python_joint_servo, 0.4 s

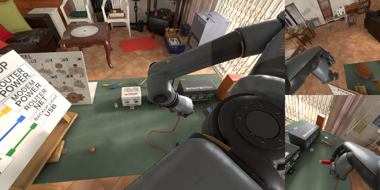R joints 93 102 -114 141 -102 100 7, 268 -343 150, 15 -11 -98, -62 -79 -1, 0, tips 16 38 107, 24 51 109, 6 44 67, -13 42 60. L joints 116 108 -79 103 -99 111 -84, 458 402 498, 26 -13 -96, -18 -98 9, 30, tips 17 -23 123, 26 -70 124, 6 -70 124, -15 -70 121. Torso joints 663. Base. Head -35 50. Camera 112 -45 613, 53 -37 -77, -57 -82 0
right.servo_j([1.629, 1.779, -1.981, 2.464, -1.785, 1.748, 0.130])
right.gripper.move(0.000)
right.move_thumb(0.016, 0.038, 0.107)
right.move_index(0.024, 0.051, 0.109)
right.move_middle(0.006, 0.044, 0.067)
right.move_ring(-0.013, 0.042, 0.060)
left.servo_j([2.028, 1.879, -1.370, 1.802, -1.725, 1.930, -1.474])
left.gripper.move(0.030)
left.move_thumb(0.017, -0.023, 0.123)
left.move_index(0.026, -0.070, 0.124)
left.move_middle(0.006, -0.070, 0.124)
left.move_ring(-0.015, -0.070, 0.121)
torso.move(0.663)
base.move(0.000, 0.000, 0.000)
head.move(-0.611, 0.874)

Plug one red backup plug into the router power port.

right.servo_j([1.499, 1.659, -2.128, 2.320, -1.776, 1.550, 0.359])
right.move_thumb(0.018, 0.042, 0.105)
right.move_index(0.024, 0.047, 0.106)
right.move_middle(0.006, 0.044, 0.069)
right.move_ring(-0.013, 0.041, 0.061)
left.servo_j([2.028, 1.880, -1.371, 1.804, -1.726, 1.929, -1.473])
left.gripper.move(0.031)
left.move_middle(0.006, -0.069, 0.125)
head.move(-0.608, 0.872)
